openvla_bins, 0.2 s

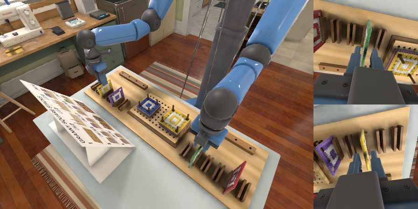R -280 -120 787, 2 64 77, -77 -48 42, 24. L 155 141 530, 2 64 77, -76 -48 43, 24. Base. Camera 634, -2 -64 -77

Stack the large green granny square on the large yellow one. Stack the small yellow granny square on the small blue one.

128 133 134 128 128 128 65 128 133 134 128 128 128 65 128 128 128
